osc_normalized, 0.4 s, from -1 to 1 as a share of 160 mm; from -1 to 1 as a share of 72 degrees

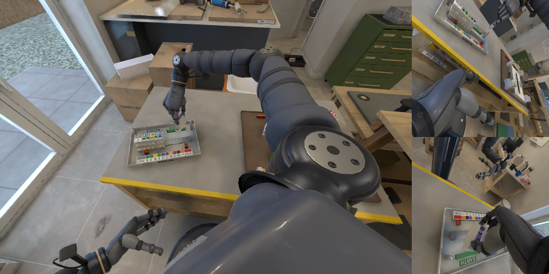R 530 -290 155, 1 0 -100, -44 90 -1, 26, tips 15 18 124, 15 73 125, 7 45 63, -11 43 56, -22 42 50. L 236 9 117, -60 -78 -18, -77 49 42, 96, tips 15 12 123, 21 -106 124, 4 -106 125, -13 -107 122, -28 -104 102. Base. Head -43 53. Camera 105 -51 638, 44 -41 -80, -68 -73 0

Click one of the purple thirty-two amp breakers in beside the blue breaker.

[0.140, 0.363, -0.205, 0.001, 0.005, 0.353, 0.78, 0.000, 0.000, 0.000, 0.000, 0.000, 0.000, 0.000, 0.000, 0.000, 0.000, 0.000, 0.000, 0.000, 0.000, 0.000, 0.000, 0.000, 0.000, 0.000, 0.000, 0.000, -1.00, 0.000, 0.000, 0.000, 0.000, 0.000, 0.000, 0.000, 0.000, 0.000, 0.000, 0.000, 0.000, 0.000, 0.000, 0.000, 0.000, 0.000, 0.000, 0.000, 0.000]
